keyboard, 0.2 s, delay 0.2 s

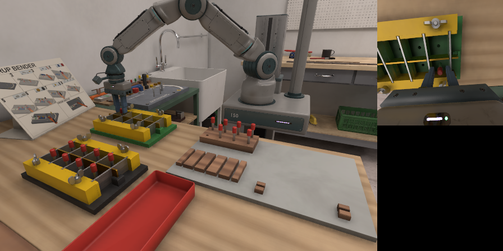R -297 298 870, 0 100 0, -88 0 47, 28. Base. Camera 371, -1 40 92, 100 3 0

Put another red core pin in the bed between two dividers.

> d13 r20 s5
